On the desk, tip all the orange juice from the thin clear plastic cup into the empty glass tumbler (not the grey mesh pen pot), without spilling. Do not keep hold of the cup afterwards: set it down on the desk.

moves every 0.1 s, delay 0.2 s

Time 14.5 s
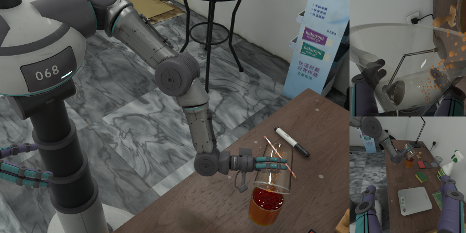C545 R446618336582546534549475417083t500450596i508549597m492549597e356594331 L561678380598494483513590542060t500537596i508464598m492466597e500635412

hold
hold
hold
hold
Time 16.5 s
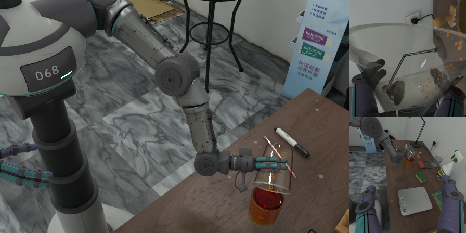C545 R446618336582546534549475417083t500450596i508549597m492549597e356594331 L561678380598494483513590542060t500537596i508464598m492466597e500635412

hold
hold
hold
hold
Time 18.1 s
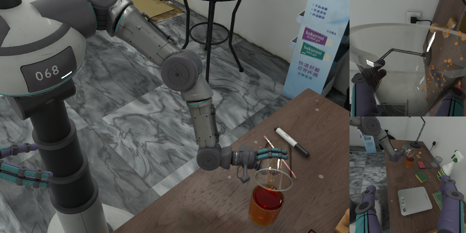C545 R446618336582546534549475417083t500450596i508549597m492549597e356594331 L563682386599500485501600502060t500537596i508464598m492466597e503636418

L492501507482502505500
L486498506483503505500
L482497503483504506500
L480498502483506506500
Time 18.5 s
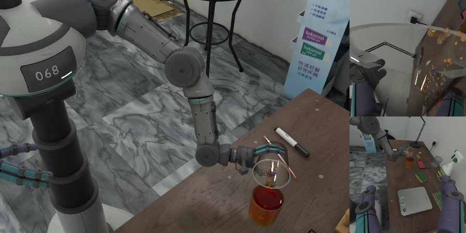C545 R446618336582546534549475417083t500450596i508549597m492549597e357594331 L562684389598504483492597475060t500537596i508464598m492466597e505635421

L479499501484508506500
L479499499486509506500
L478499498486510507500
L477500497487511507500
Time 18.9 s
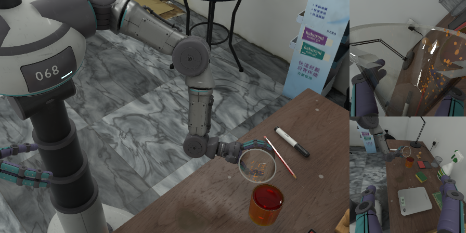C545 R446618336582546534549475417083t500450596i508549597m492549597e357594331 L553683390596507473480586453060t500537596i508464598m492466597e509630425

L478501496488512507500
L478501495488512508500
L478501495489513508500
L478501494490513508500
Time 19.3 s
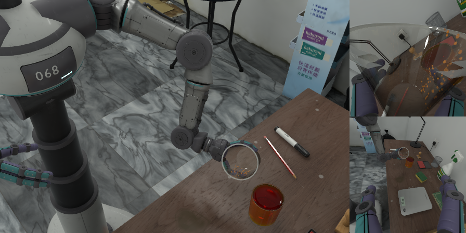C545 R446618336582546534549475417083t500450596i508549597m492549597e357594331 L543684388589510456463573442060t500537596i508464598m492466597e510629429

L478502493491513508500
L479503493491514508500
L479504492492515509500
L480504492493515509500
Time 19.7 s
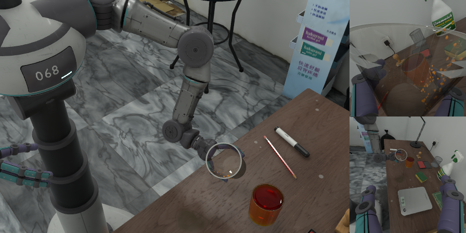C545 R446618336582546534549475417083t500450596i508549597m492549597e357594331 L533684385577512438444557441060t500537596i508464598m492466597e511628431

L480504492493515509500
L481504491493515510500
L482505491494515510500
L482506490496515510500
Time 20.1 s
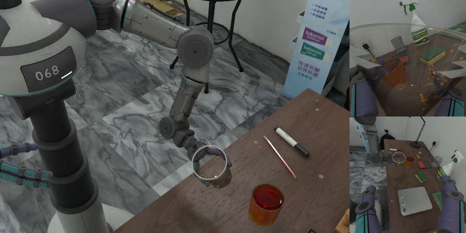C545 R446618336582546534549475417083t500450596i508549597m492549597e357594331 L524686381560513421424542450060t500537596i508464598m492466597e511629431

L482506490496515510500
L483507490496515510500
L484508490497515510500
L484509489498516510500
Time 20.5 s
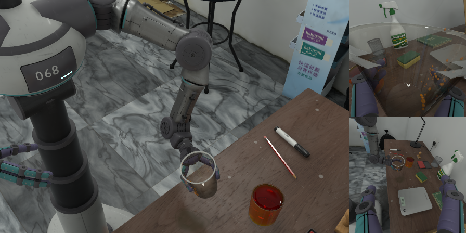C545 R446618336582546534549475417083t500450596i508549597m492549597e357594331 L516689376538514409409525466060t500537596i508464598m492466597e510630430

L485510488498516510500
L486512487499516510500
L486515487500516508500
L486518486500515506500
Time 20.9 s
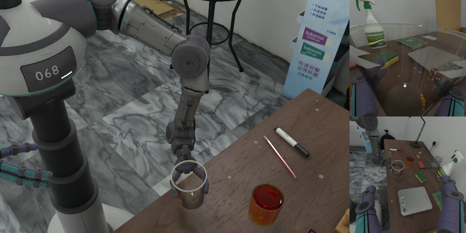C545 R446618336582546534549475417083t500450596i508549597m492549597e357594331 L508693371513514402401510488060t500537596i508464598m492466597e508633426

L489522487500511504500
L492524489500507502500
L495520493
L498513497
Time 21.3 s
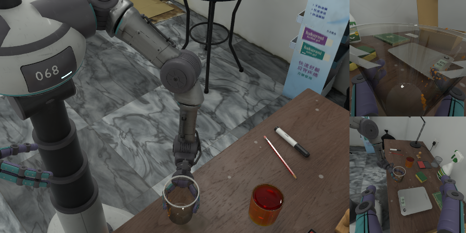C545 R446618336582546534549475417083t500450596i508549597m492549597e357594331 L503701365491514401400500509060t500537596i508464598m492466597e501641420

L500507499
hold
hold
Lt500486500i500510500m500516499
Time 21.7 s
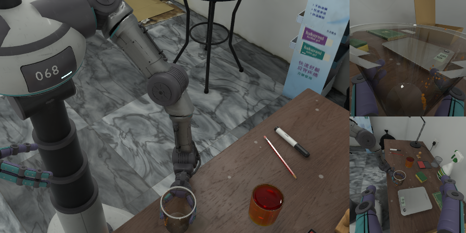C545 R446618336582546534549475417083t500450596i508549597m492549597e357594331 L501707363488514402401500512060t500537596i508464598m492466597e494649420

Lt500495500i500503500m500506500
Lt500501500i500499500m500499500
hold
hold
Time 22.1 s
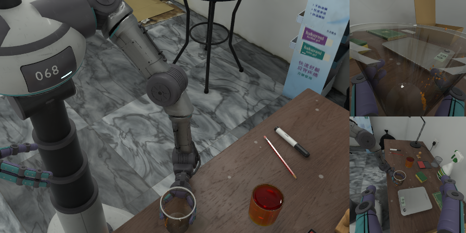C545 R446618336582546534549475417083t500450596i508549597m492549597e356594331 L501707363488514402401500512061t500537596i508464597m492466597e494649420

Lt500499501i500500501m500500501
Lt500501501i500498501m500498501
Lt500505500i500493500m500492500
Lt500509500i500490499m500489500
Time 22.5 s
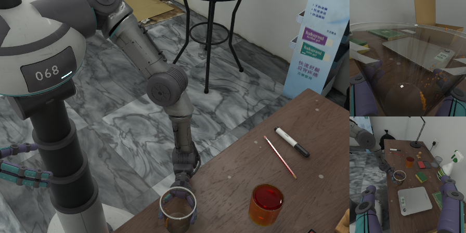C545 R446618336582546534549475417083t500450596i508549597m492549597e356594331 L501707363488514402401500512067t500541595i508461597m492463597e494649420

Lt500510499i500490498m500490499
Lt500506500i500495499
Lt500501500i500499500m500498500
L500499501
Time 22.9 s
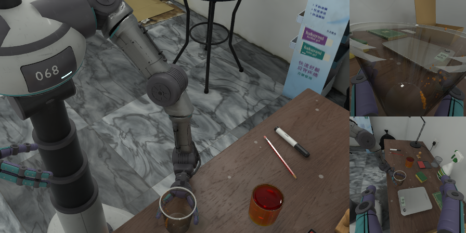C545 R446618336582546534549475417083t500450596i508549597m492549597e357594331 L501707363488514402401500512083t500549596i508451597m492453597e494649420

L500499505i500501500
L501499510i500501500
L502498518
L504496527
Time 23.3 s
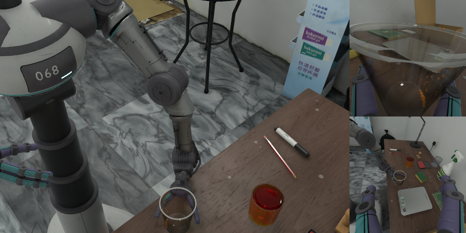C545 R446618336582546534549475417083t500450596i508549597m492549597e357594331 L501707364488514402401500512083t500550596i508450597m492450597e495649420

L504493534
L504489538e520485521
L505483538
L504479534
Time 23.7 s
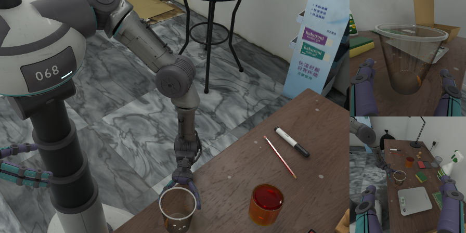C545 R446618336582546534549475417083t500450596i508549597m492549597e357594331 L503706375488514402401500512083t500550596i508451597m492450597e500645425

L503479526
L502482517
L501489509
hold
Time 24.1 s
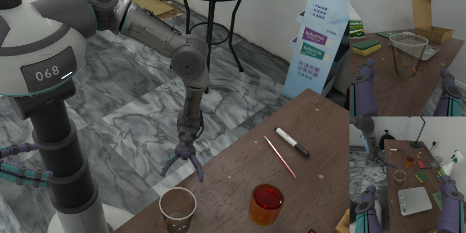C545 R446618336582546534549475417083t500450596i508549597m492549597e356595331 L504698390488514402401500512083t500550596i508451597m492450597e508636433

hold
hold
hold
hold
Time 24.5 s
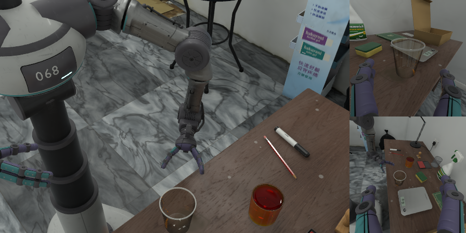C545 R446618336582546534549475417083t500450596i508549597m492549597e356595331 L504695392488514402401500512083t500550596i508451597m492450597e510633435

hold
hold
hold
hold
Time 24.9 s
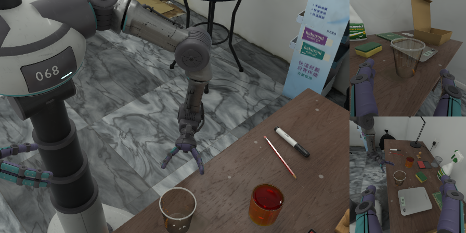C545 R446618336582546534549475417083t500450596i508549597m492549597e356595331 L504695392488514402401500512083t500550596i508451597m492450597e510633435

hold
hold
hold
hold
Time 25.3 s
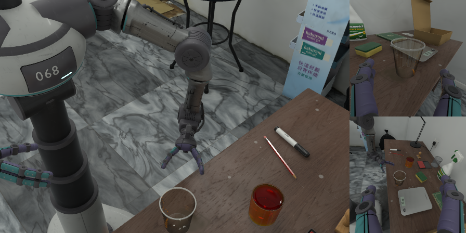C545 R446618336582546534549475417083t500450596i508549597m492549597e356595331 L504695392488514402401500512083t500550596i508451597m492450597e510633435

hold
hold
hold
hold
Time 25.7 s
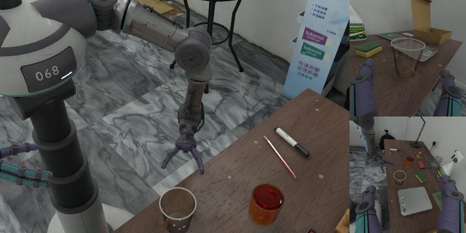C545 R446618336582546534549475417083t500450596i508549597m492549597e356595331 L504695392488514402401500512083t500550596i508451597m492450597e510633435

done
